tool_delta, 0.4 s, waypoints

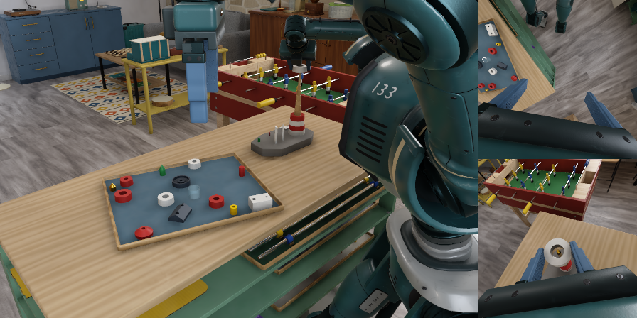R 204 345 1376, 19 70 69, 97 -1 -26, 48. L -46 170 520, 0 100 0, -6 0 -100, 110. Base. Camera 622, 0 45 89, 100 1 0

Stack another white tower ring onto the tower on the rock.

R437499562500500500490 L500500500 B500500500
